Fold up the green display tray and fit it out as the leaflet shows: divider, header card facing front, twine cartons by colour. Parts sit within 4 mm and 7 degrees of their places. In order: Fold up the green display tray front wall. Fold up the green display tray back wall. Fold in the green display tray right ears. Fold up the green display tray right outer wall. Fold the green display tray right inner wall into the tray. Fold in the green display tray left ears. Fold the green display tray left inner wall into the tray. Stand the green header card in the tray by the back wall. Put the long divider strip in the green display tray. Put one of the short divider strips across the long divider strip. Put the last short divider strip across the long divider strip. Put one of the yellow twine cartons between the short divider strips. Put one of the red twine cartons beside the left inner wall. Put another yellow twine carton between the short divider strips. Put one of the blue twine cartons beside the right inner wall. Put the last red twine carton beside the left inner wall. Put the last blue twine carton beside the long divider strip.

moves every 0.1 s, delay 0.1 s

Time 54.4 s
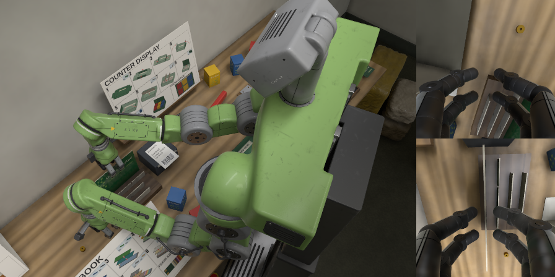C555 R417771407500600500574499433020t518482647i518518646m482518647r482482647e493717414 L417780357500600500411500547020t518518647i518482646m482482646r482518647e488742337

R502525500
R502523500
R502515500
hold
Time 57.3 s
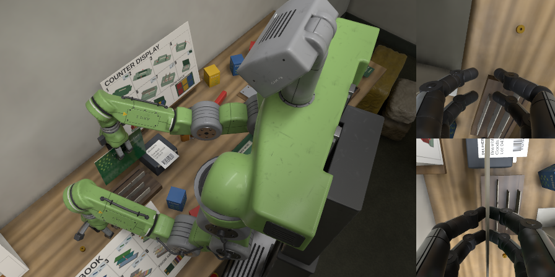C555 R427760419499600499574500433000t518496646i518507646m482507646r482495645e501718418 L417780357500600500411500547020t518518647i518482646m482482646r482518647e488742337

R536499542
R536499542
R536499542e528496513 Le499501500
R536499542e527492511 Le499502501
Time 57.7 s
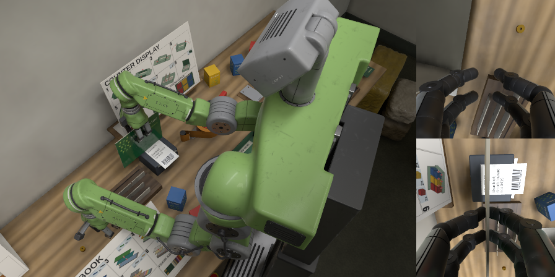C555 R442759437499600499574500433000t518496646i518507646m482507646r482495645e514720425 L417780357500600500411500546020t518518647i518482646m482482646r482518647e487742337

R536499542
R536499542
R536499542
R535498542
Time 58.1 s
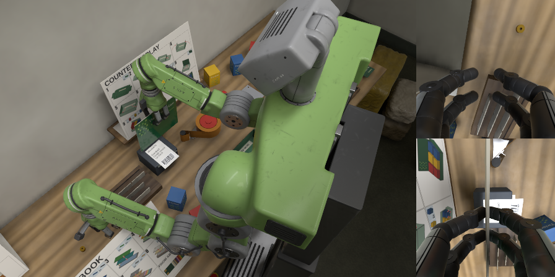C555 R456759454499600499574500433000t518496646i518507646m482507646r482495645e525718429 L417780357500600500411500547020t518518647i518482646m482482646r482518647e487743337

R535499542
R536499541e514502508
R536499541e512505509
R536498542e510503510
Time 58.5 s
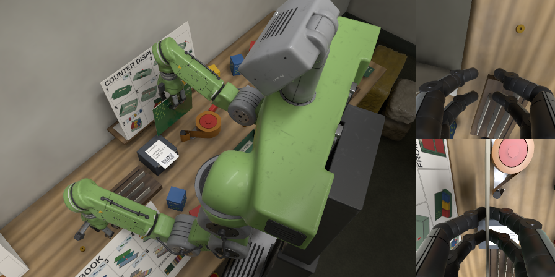C555 R472758473499600499574500433000t518496646i518507646m482507646r482495645e534719433 L417780357500600500411500547020t518518647i518482646m482482646r482518647e487743337

R536498542e509499510
R536498541
R536499541
R535498541e504500515
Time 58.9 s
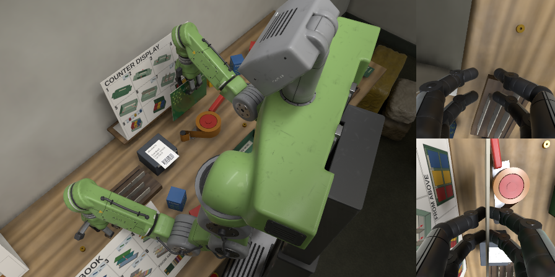C555 R485758489499600499574500433000t518496646i518507646m482507646r482495645e537718437 L417780357500600500411500547020t518518647i518482646m482482646r482518647e487743337

R535498540
R535498540
R535498541
R535498540
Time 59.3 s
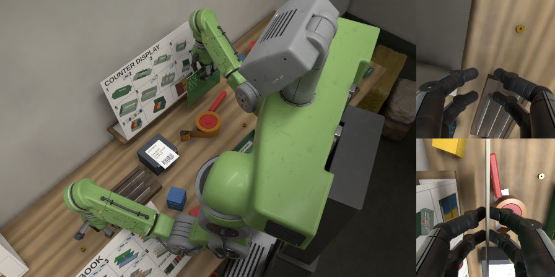C555 R499757506500600499574499433000t518496646i518507646m482507646r482495645e539717444 L417780357500600500411500546020t518518647i518482646m482482646r482518647e487743337

R535498540
R535498540
R532498537
R521498523i500470481r500527483
